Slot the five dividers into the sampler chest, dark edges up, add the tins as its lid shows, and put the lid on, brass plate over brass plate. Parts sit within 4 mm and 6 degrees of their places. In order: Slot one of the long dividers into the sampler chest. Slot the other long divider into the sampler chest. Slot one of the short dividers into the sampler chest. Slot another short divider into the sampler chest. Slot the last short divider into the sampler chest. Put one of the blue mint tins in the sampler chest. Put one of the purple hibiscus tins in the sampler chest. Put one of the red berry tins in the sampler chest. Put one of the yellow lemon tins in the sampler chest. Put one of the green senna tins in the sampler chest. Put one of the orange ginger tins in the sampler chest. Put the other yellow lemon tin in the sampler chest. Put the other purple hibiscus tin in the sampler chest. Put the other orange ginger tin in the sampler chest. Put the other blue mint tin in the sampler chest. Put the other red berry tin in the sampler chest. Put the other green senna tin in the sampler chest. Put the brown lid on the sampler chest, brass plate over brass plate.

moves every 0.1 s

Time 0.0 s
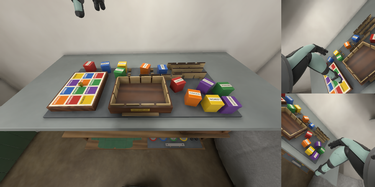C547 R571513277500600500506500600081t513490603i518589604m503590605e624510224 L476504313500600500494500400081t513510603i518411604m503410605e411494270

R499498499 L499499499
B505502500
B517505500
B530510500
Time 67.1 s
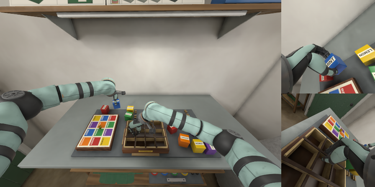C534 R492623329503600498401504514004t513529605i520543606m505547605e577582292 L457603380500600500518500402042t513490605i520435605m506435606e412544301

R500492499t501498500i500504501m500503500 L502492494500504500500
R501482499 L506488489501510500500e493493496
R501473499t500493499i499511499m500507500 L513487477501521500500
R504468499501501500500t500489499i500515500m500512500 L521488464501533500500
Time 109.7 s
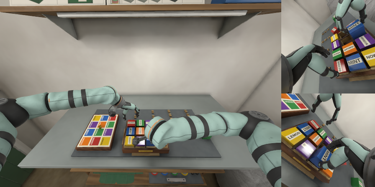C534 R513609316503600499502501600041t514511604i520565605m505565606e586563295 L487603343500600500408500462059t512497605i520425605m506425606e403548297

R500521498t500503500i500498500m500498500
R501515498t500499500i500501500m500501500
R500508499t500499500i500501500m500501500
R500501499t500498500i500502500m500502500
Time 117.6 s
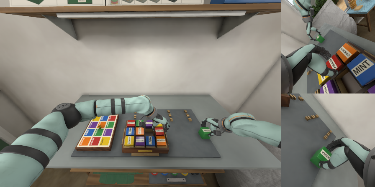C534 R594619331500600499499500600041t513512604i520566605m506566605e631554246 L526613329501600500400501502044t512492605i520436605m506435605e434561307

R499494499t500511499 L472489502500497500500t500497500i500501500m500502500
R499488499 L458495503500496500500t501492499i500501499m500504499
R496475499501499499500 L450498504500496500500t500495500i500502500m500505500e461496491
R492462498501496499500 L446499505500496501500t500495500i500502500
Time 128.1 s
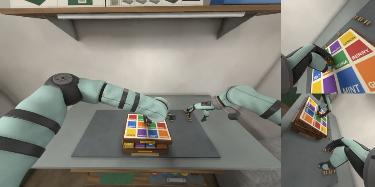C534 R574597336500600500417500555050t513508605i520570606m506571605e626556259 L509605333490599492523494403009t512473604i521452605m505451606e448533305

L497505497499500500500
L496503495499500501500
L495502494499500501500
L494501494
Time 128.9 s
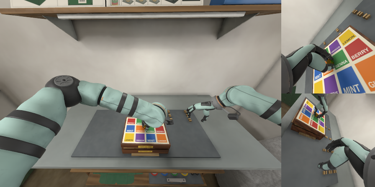C534 R574597336500600500417500555050t513508605i520570606m506571605e626556259 L506609330490599491523493403009t512473604i521452605m505451606e447535306

L497503498503500498500
L498503497503500498500
L499502498504500497500
L500501499503500497500
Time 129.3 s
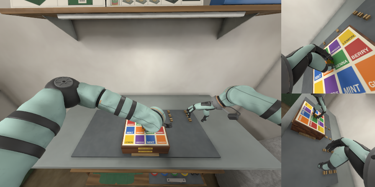C534 R574597336500600500417500555050t513508605i520570606m506571605e626556259 L506611330494600496523497403010t512474604i520452605m505451606e445536306

hold
L499498499501500500500
hold
hold
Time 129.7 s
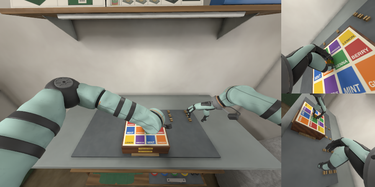C534 R574597336500600500417500555050t513508605i520570606m506571605e626556259 L506612330495600498523499403010t512474605i520452605m505451606e445536306

L499499498t501490497i499505498m500505498
Lt500501500i500501500m500501500
Li500499500m500499500
Lt500501500i500498500m500498500
Lt500501500i500498500m500498500
Lt500502500i500497500m500497500
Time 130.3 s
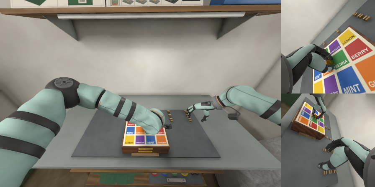C534 R574597336500600500417500555050t513508605i520570606m506571605e626556259 L506612330495600497523499403015t512476605i521449606m505448606e445537306

Lt500507500i499491500m500492499
Lt500505500i499493500m500493499
Lt501502500m500496500
Lm500499500
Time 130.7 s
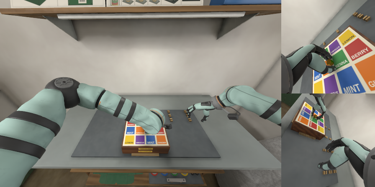C534 R574597336500600500417500555050t513508605i520570606m506571605e626556259 L506612330495600497523499403026t512481605i520442606m505441606e445537306

L499495500
L499489499
L498478499t500504500i500495500m500496500
L498463499t500510500i500490500m500490500
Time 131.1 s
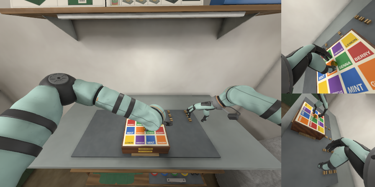C534 R574597336500600500417500555050t513508605i520570606m506571605e626556259 L506605330495600497523499403029t513481605i520440606m505440606e444533305

L491456499t500514500i500486500m500486500
L479457500
L466466501
L453478502e453492490
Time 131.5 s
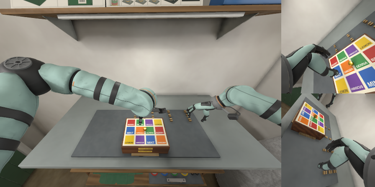C534 R574597336500600500417500555050t513508605i520570606m506571605e626556259 L495589331495600498523499403053t513493605i520428606m505428606e433522302

L446487502e446500488
L445494502e447506486
L449498502e453507484
L457499501
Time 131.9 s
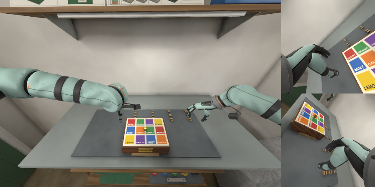C534 R574596336500600500417500555050t513508605i520570606m506571605e627556259 L473586332495600498522499403054t513494605i520427606m505427606e411522295

L470499500
L484499500
L494499500
L498499500
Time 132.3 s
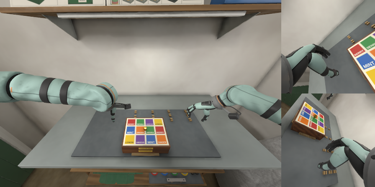C534 R574596336500600500417500555050t513508605i520570606m506571605e626556259 L466586332495600497523499403054t513494605i520427606m505427606e403524291

hold
hold
hold
hold
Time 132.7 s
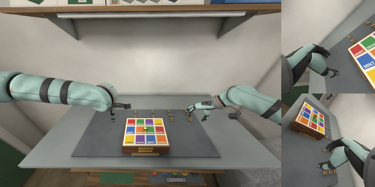C534 R574596336500600500417500555050t513508605i520570606m506571605e626556259 L466586332495600497523499403054t513494605i520427606m505427606e403524291

hold
hold
hold
hold
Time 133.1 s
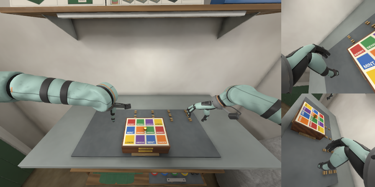C534 R574596336500600500417500555050t513508605i520570606m506571605e626556259 L466586332495600497523499403054t513494605i520427606m505427606e403524291

done
